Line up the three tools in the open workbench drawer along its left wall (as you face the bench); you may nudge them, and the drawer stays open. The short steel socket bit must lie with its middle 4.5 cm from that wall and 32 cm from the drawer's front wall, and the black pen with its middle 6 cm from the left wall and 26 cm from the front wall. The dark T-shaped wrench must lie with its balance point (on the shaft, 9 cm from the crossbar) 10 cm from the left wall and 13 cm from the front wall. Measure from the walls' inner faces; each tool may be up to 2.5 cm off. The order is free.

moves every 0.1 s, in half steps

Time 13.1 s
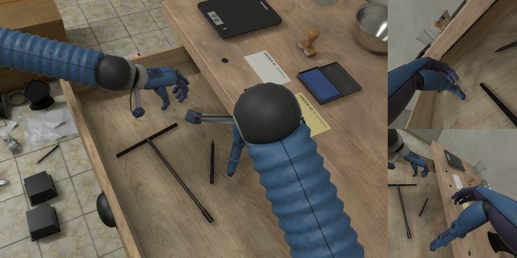C554 R539645347500600500531500595116t515473639i523611642m506611642r489611637e577644223 L506702416526596515418530452035t515484644i523434643m506434642r489433638e351638401

L497494386486492522500e550478494
L499496386486492522500e556482491
L499500386486494522500e559488490
L498500394486494520500e557490487
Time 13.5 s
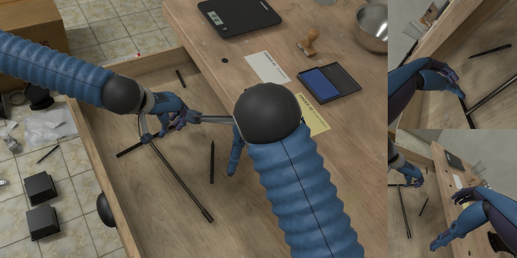C554 R539645347500600500531500595116t515473639i523611642m506611642r489611637e577644224 L505702389508600505418510444034t515483644i523434643m506434642r489433638e360634399

L496502404489494518500e555496485
L497502424491494515500e547500486
R496496499 L499502449494496509500e534504490
L498502475495498505500
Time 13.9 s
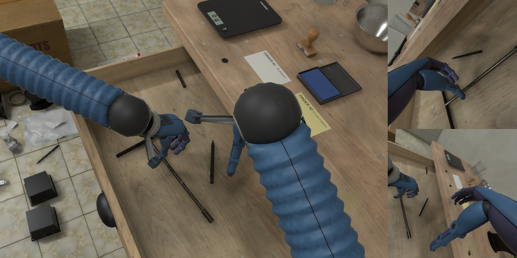C554 R539645347500600500531500595116t515473639i523611642m506611642r489611637e577644224 L505703373498600499420498440034t515483644i523434643m506434642r489433638e368633397

L497498491498500502500
hold
hold
hold
